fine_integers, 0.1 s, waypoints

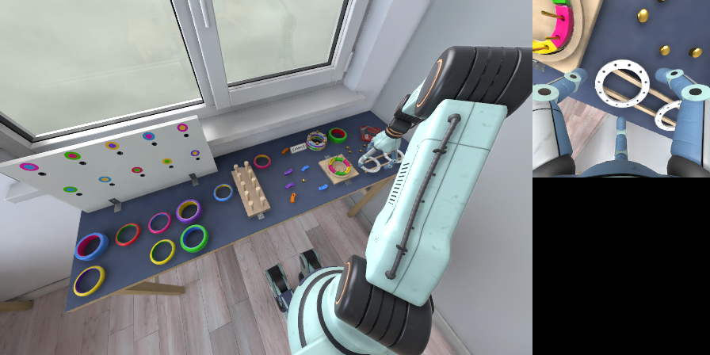R 320 -435 42, 0 1 -100, 2 -100 -1, 106, tips 0 -61 147, 53 30 147, -53 30 147. Base. Camera 43 183 640, 51 -22 -83, -39 -92 0
32016,-43473,4167,-31300,-317,7,10606,0,-6125,14681,5311,3047,14665,-5252,3027,14667,0,0,0

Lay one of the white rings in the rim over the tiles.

32131,-43554,2391,-31366,-141,0,10659,0,-6099,14719,5329,3033,14684,-5290,3037,14664,2,55,0
